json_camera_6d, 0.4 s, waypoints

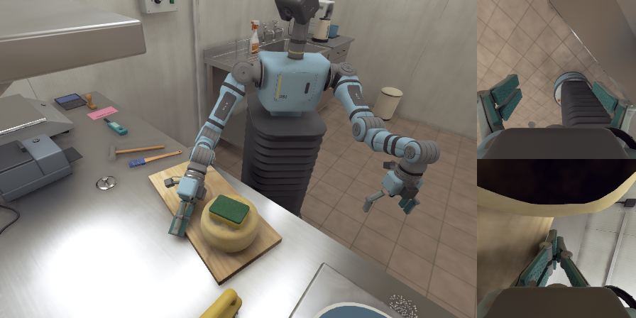R -176 202 707, -25 91 -34, -9 -37 -93, 0. L 466 162 792, -5 78 62, -100 1 -10, 120. Camera 639, 5 -78 -62
{"right": {"position": [-0.176, 0.202, 0.707], "rotation": [0.964, 0.204, -0.173, -0.088, -0.368, -0.926], "gripper": 0.000}, "left": {"position": [0.466, 0.162, 0.792], "rotation": [0.083, 0.625, -0.776, -0.995, 0.010, -0.098], "gripper": 0.120}}

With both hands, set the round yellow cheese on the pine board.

{"right": {"position": [-0.127, 0.206, 0.715], "rotation": [0.981, 0.157, -0.111, -0.049, -0.353, -0.934], "gripper": 0.000}, "left": {"position": [0.466, 0.163, 0.792], "rotation": [0.083, 0.625, -0.776, -0.995, 0.009, -0.099], "gripper": 0.120}}
